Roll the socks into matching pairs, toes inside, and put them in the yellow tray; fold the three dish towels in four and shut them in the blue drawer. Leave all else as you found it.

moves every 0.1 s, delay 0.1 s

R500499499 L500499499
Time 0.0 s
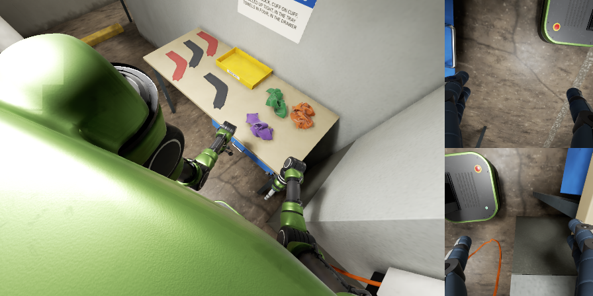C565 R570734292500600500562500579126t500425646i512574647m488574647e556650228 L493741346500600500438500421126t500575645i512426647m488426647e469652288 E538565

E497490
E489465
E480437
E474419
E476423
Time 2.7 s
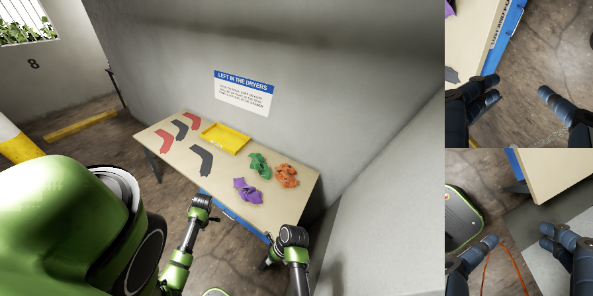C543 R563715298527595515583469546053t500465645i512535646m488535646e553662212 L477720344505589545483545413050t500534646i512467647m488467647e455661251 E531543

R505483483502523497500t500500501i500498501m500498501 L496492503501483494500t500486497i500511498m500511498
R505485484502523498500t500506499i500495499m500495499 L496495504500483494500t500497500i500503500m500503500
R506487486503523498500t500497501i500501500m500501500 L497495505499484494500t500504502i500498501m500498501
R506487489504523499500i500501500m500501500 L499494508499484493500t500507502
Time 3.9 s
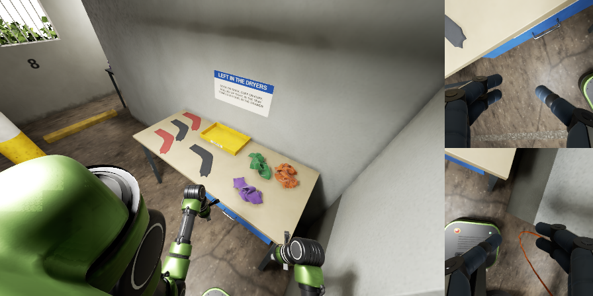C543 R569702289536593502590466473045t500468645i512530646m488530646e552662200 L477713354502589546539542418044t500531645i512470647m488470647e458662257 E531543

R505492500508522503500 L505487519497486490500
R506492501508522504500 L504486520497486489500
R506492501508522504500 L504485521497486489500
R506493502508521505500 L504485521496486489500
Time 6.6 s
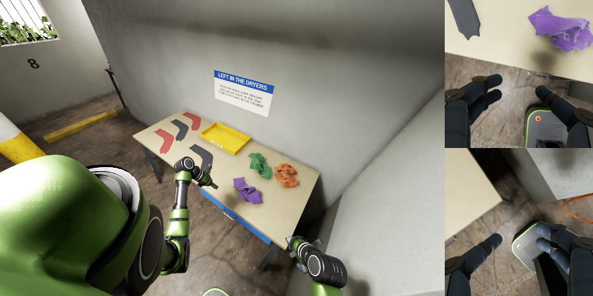C543 R576695293518598508538501408045t500468645i512530646m488530646e548661191 L482695379520592534585500448044t500531645i512470647m488470647e458660285 E531543

B502505500
B503509499
B504513499
B505517499
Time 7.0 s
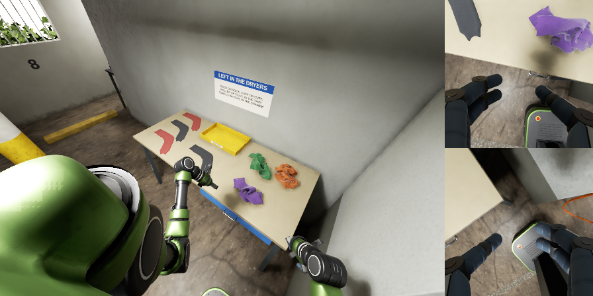C543 R575695294518598508538501408045t500468645i512530646m488530646e547661193 L481695380520592534585501448044t500531645i512470647m488470647e457660286 E531543

B506521499
B507524498
B509527498
B510531498
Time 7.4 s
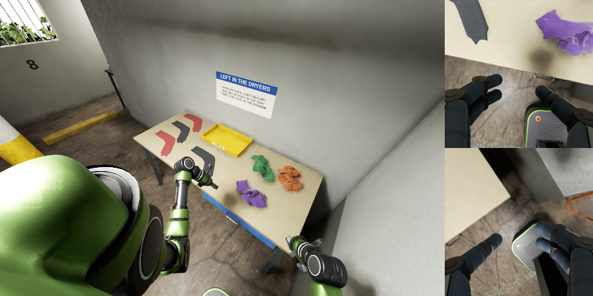C542 R578695298518598508538501408045t500468645i512530646m488530646e550660197 L484695385520592534585500448044t500531645i512470647m488470647e460660291 E531543

B511535498
B512538497
B513541497
B514544497
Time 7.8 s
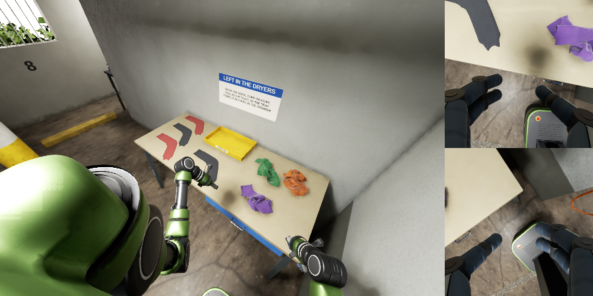C544 R573697296518598508538501407045t500468645i512530646m488530646e544662195 L479697383520592533585501447044t500531645i512470647m488470647e455662289 E531543

B514548497
B515550497
B516553497
B518555496
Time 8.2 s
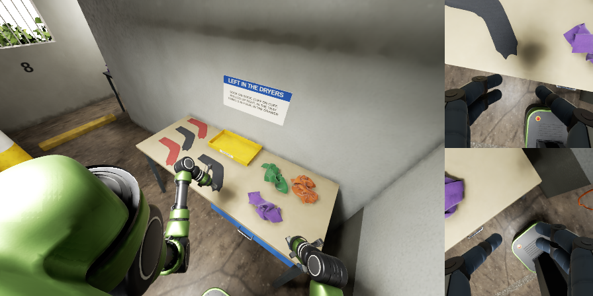C543 R572695302518598509540501408045t500468645i512530646m488530646e545661200 L477695387520592534586500449044t500531645i512470647m488470647e454660292 E531543

B519558496
B519560496
B519563496
B520565495
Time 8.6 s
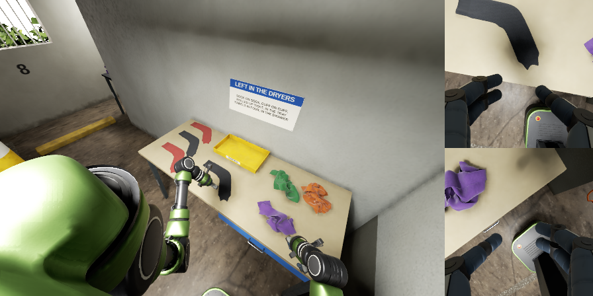C543 R574696298518598508538501408045t500468645i512530646m488530646e546661197 L481696385520592533585500447044t500531645i512470647m488470647e456661291 E531543

B521566495
B521567496
B522569496
R500500499 B522571495
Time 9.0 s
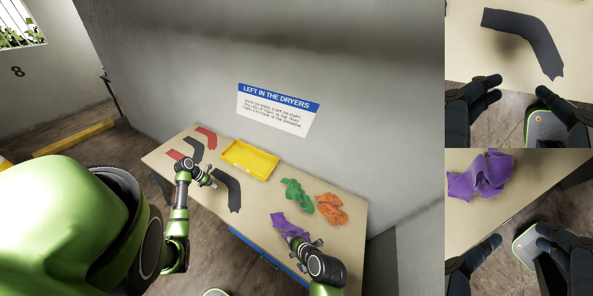C543 R571695299518598508538501408045t500468645i512530646m488530646e541661200 L477695385520592533585500448044t500531645i512470647m488470647e451660294 E531543

B523571495
B523572495
B523573495
B523573495
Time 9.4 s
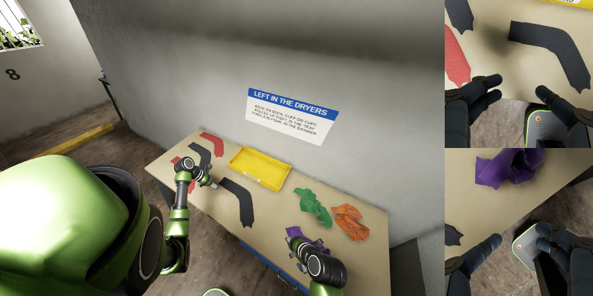C543 R573697299518598508539501408045t500468645i512530646m488530646e546663197 L478697384520592534586500448044t500531645i512470647m488470647e455662290 E531543

B523573495
B523573495
B523573495
B523573495
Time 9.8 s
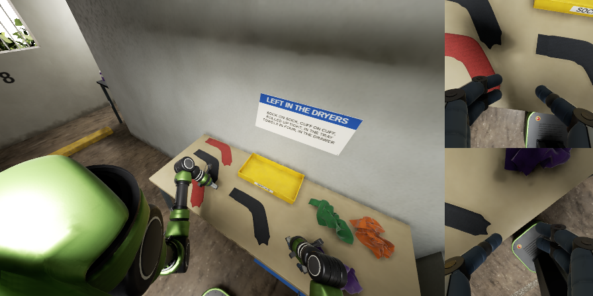C544 R573696297518598508539501408045t500468645i512530646m488530646e547662195 L479696383520592534586500448044t500531645i512470647m488470647e456661288 E531543

B523572495
B522572495
B522570496
B521569496
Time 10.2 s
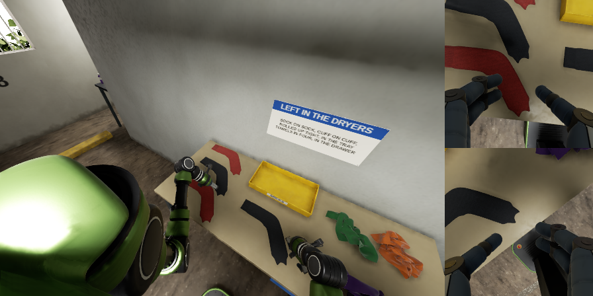C544 R574697295518598508539501408045t500468645i512530646m488530646e547663194 L480697381520592534585500448044t500531645i512470647m488470647e457662287 E531543

B521568495
B521567495
B521565496
B520562496
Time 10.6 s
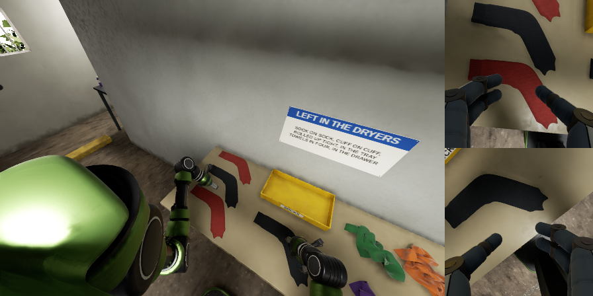C543 R570691303518598508539501408045t500468645i512530646m488530646e543657201 L476691389520592534585500448044t500531645i512470647m488470647e453656294 E531543

B519560496
B518558496
R501499497500500500500 B517556496
B517553496
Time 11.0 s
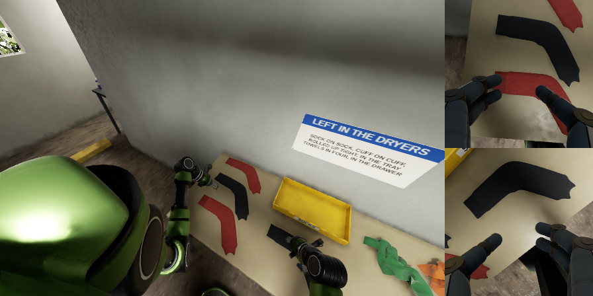C544 R573699294518598508537501407045t500468645i512530646m488530646e544665193 L480699382521592533585500447044t500531645i512470647m488470647e455664287 E531543

B516551497
R501500499 B515548497
B514545497
B513541497
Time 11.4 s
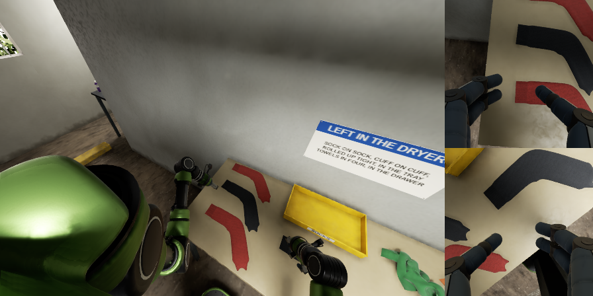C543 R573693300518598508538500408045t500468645i512530646m488530646e546659198 L479693386520592533585500448044t500531645i512470647m488470647e456658291 E531543

B512538497
B511535498
B510532498
B508528498
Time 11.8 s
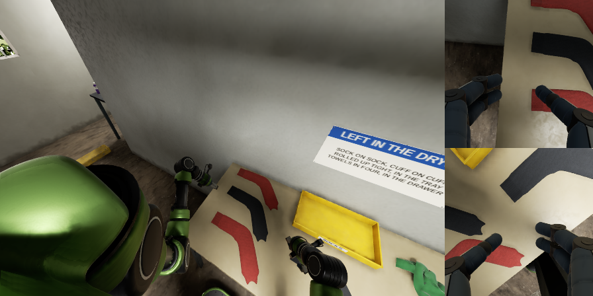C543 R574695298518598508538500407045t500468645i512530646m488530646e546661196 L480695384520592533585500447044t500531645i512470647m488470647e456660290 E531543

B507524498
B506521499
B506517499
B505513499
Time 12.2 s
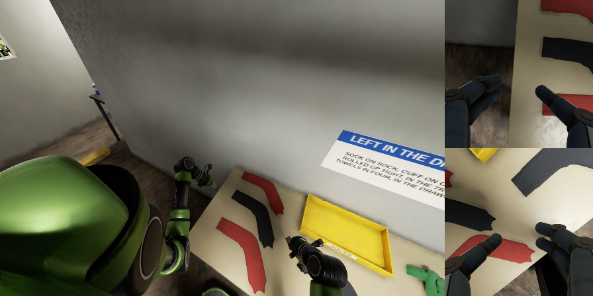C543 R574696298518598508539500408045t500468645i512530646m488530646e547661197 L480696384520592533585500448044t500531645i512470647m488470647e457661290 E531543

B503509499
B501506500
hold
hold
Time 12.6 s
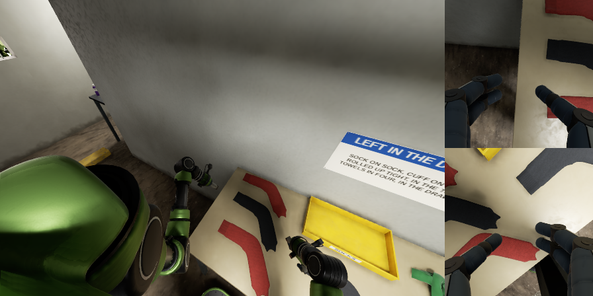C543 R573694298518598508539500408045t500468645i512530646m488530646e546660196 L479694384520592533585500448044t500531645i512470647m488470647e455659289 E531543

hold
hold
hold
hold
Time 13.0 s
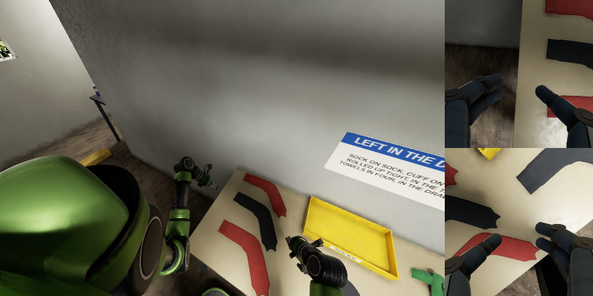C543 R573694298518598508539500408045t500468645i512530646m488530646e546660197 L479694384520592534585500448044t500531645i512470647m488470647e455659290 E531543

hold
hold
hold
hold
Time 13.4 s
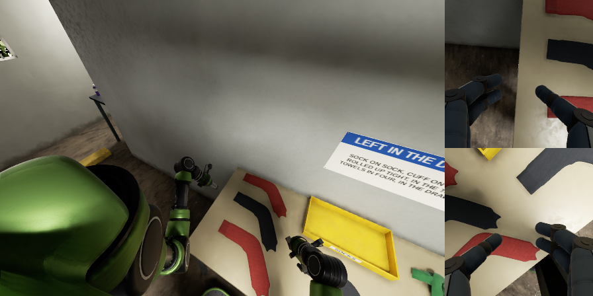C543 R573694298518598508539500408045t500468645i512530646m488530646e546660196 L479694384520592534585500448044t500531645i512470647m488470647e455659290 E531543

E488508
E462525
E429546
E403562
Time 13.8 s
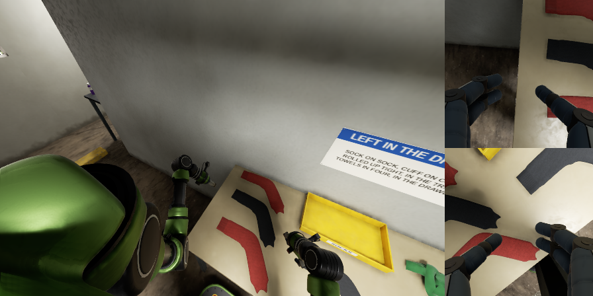C544 R571694300518598508540500409045t500468645i512530646m488530646e546660198 L476694384519592534586500450044t500531645i512470647m488470647e454659289 E529545

E395567
E409558
E440538
hold
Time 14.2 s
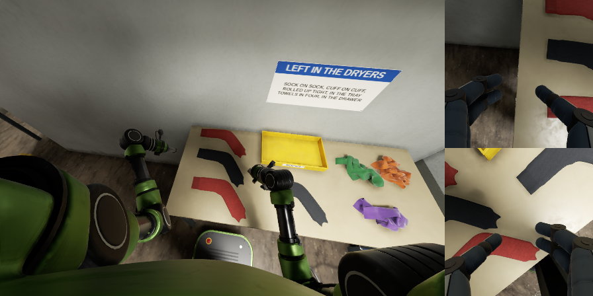C557 R548686327514598514571500430045t500468645i512530646m488530646e562651223 L428686371506592539599500485044t500531645i512470647m488470647e443651274 E504561

hold
hold
hold
hold
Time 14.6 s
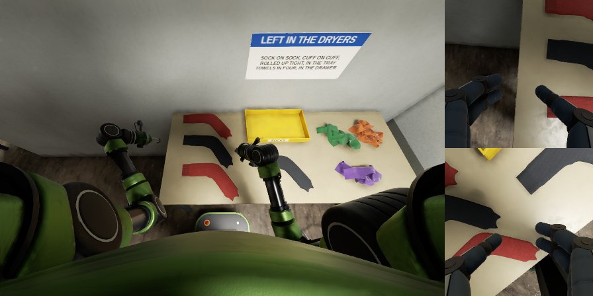C563 R529687332511598516581500441045t500468645i512530646m488530646e558652231 L404687357500592539600500500044t500531645i512470647m488470647e433652264 E500563

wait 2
R501504499e500505501 L501504499e500504500
R501512499e500512501 L501511499e500512500
R500521499e500521500 L501521499e500520500
R500530499e500526500 L500529499e500526500
R500533499e500528499 L500533499e500529500
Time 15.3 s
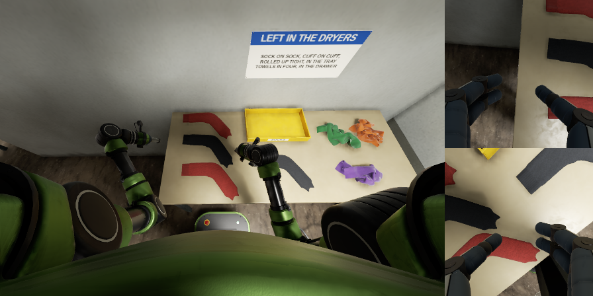C563 R529688332511598516581500441045t500468645i512530646m488530646e558653231 L404688357500592539600500500044t500531645i512470647m488470647e433653264 E500563

R501533499e500529499 L500533499e500529500
R501531499e500529500 L501531499e500529500
R501529499e500529500 L501528499e500529500
R500528499e500529500 L501528499e500529500
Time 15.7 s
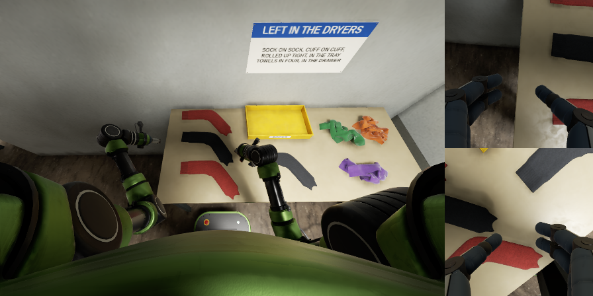C563 R531691332511598516581500442045t500468645i512530646m488530646e562655231 L406691356499592539600500501044t500531645i512470647m488470647e436654263 E500563

R500525499e500529501 L501525499e500529501
R500519499e499527502 L500518499e499526501
L500510499
R501504499 L500503499
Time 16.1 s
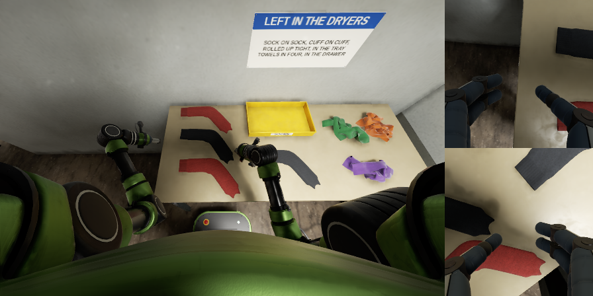C563 R532691330511598517581500442045t500468645i512530646m488530646e562656229 L407691354499592539600500501044t500531645i512470647m488470647e437656261 E500563

hold
hold
hold
R495502503500501500500t500502500i500499500m500499500 L509502507499500500500t500498500i500502500m500502500
R489504508499502501500t500509498i500494499m500494499 L518504516497500500500t500493499i500506499m500506499
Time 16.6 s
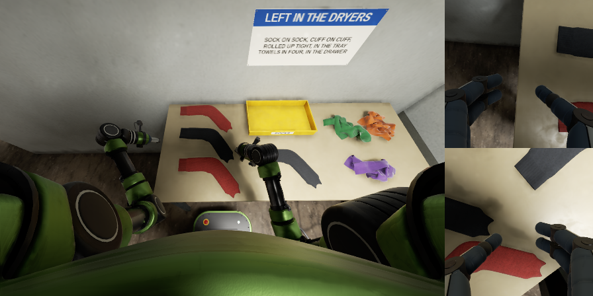C563 R531686332511598516581500442045t500468645i512530646m488530646e561652231 L406686356499592539600500501044t500531645i512470647m488470647e436652263 E500563

R482507515499504501500t500504500i500497500m500497500 L530507528495500500500t500497499i500503499m500503499
R477510521498505502500t500510498i500492499m500492499 L539509537493500500500t500499500i500501500m500501500
R472512524498506502500t500497501i500501501m500501501 L546512543491500500500t500502500
R470514526497507503500 L549513546491500500500t500502501
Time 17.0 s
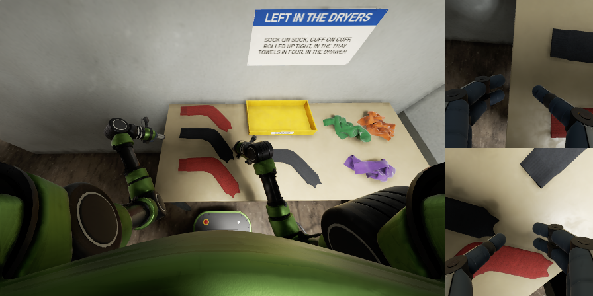C563 R527688336511598515579500439034t500475645i512526646m488526646e560653237 L413688363499594535600500501037t500527645i512473646m488473646e435651268 E500563

R470515525497508503500 L548515544490499500500
R472517523497508503500 L545517542490499500500
R475518521498508503500 L541518538490499500500
R477519519498508503500 L536518534490500499500
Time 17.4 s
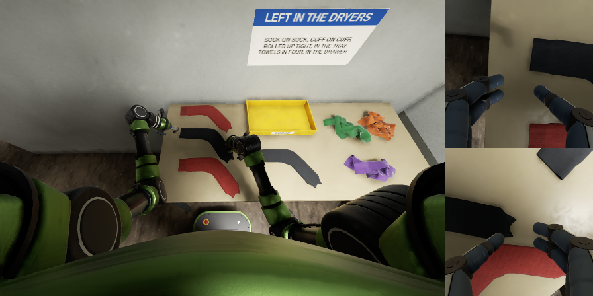C563 R518693343509599511574500433039t500471645i512527647m488527647e557654247 L427693376499597524600501501040t500529646i512472647m488472647e436647280 E500563

R480520517498508503500 L531519528490500499500
R483521514497507503500 L526520523491500499500
R486521512498506503500 L520521518492499500500
R490522509498505502500 L515521513494500500500
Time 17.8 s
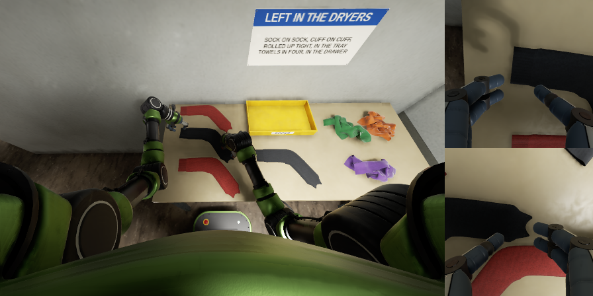C563 R510704346508599507568500427039t500471645i512527647m488527647e553658250 L437704383500599513600500501040t500529646i512472647m488472647e436645290 E500563

R492523508 L511522509
R493525506 L509524507
R494525505 L507525505
R495524504 L505524504
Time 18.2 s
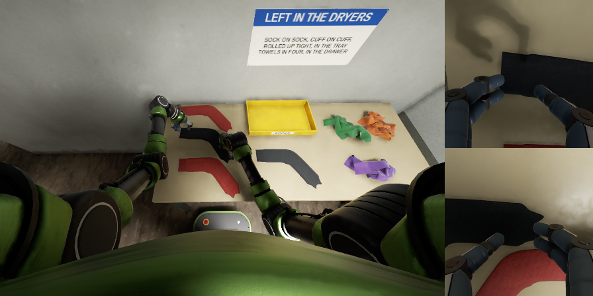C563 R507712348506600505565499424039t500471645i512527647m488527647e551658253 L441712387500600508600500501040t500529646i512472647m488472647e436640298 E500563

R497521502 L503521502
R498517501 L502516501
R500511500 L501510499
hold
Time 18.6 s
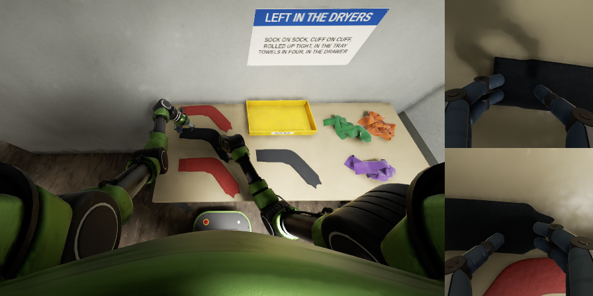C563 R505719350506600505565500424039t500471645i512527647m488527647e550657255 L442719388500600508600500501040t500529646i512472647m488472647e436638301 E500563

hold
hold
hold
R500502499 L500502499
R500505499 L500504499
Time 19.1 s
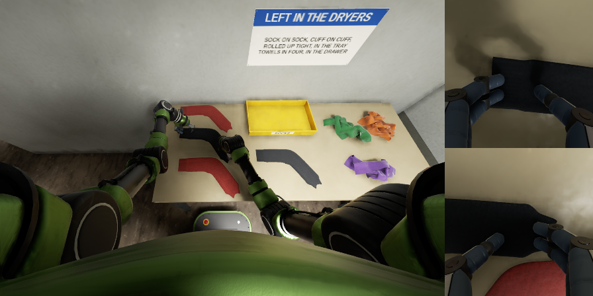C563 R505720350506600505565500424039t500471645i512527647m488527647e550657255 L442720388500600508600500501040t500529646i512472647m488472647e436637302 E500563

L501504499
hold
hold
hold
